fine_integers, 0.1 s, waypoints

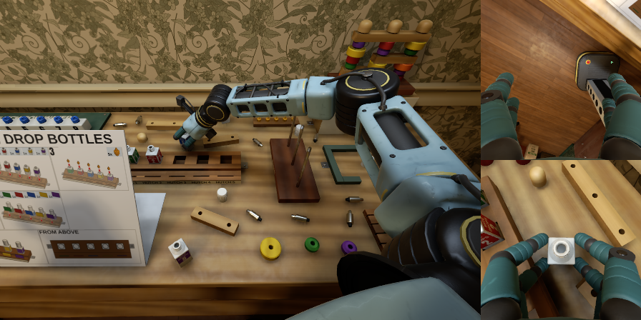R 662 -157 50, 55 33 -77, 51 -86 0, 31, tips 19 -23 131, 19 24 131, -19 24 131, -19 -23 131. L 329 404 241, 0 0 -100, 0 -100 0, 112, tips 19 66 131, 19 -66 131, -19 -66 131, -19 66 131. Base. Head -30 48. Camera 121 -39 517, 58 -34 -74, -51 -86 0
66216,-15656,4987,-26908,-7448,-9794,3068,1860,-2251,13090,1857,2437,13126,-1857,2382,13140,-1857,-2288,13105,32855,40354,24131,31398,2,-29,11170,1857,6607,13106,1857,-6614,13101,-1857,-6613,13102,-1857,6608,13104,0,0,0,-5309,8295

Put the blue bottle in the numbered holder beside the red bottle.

66197,-15644,5219,-26906,-7448,-9795,2215,1860,-1668,13014,1857,1724,12924,-1857,1569,12938,-1857,-1828,12985,32876,40395,24109,31404,1,-15,11170,1857,6607,13106,1857,-6614,13101,-1857,-6613,13102,-1857,6608,13104,19,61,10,-5192,8296
